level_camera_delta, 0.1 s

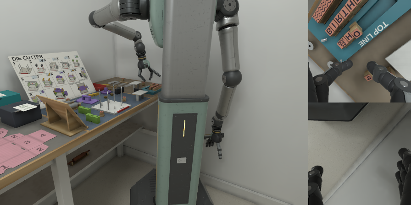R 445 773 1166, 5 100 1, -21 0 98, 126, tips 0 -75 145, 23 74 147, 0 74 147, -23 74 147. L -47 322 1420, 23 97 5, -94 23 -23, 24, tips 0 22 145, 23 -95 135, 0 -20 147, -23 -98 133. Base. Camera 1207, 1 34 94, 100 -2 0

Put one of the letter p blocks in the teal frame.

R500500500500500500500t500500500i500500500m500500500r500500500 L486501524498454504501t500500500i500496497m500500500r500497497 B500500500
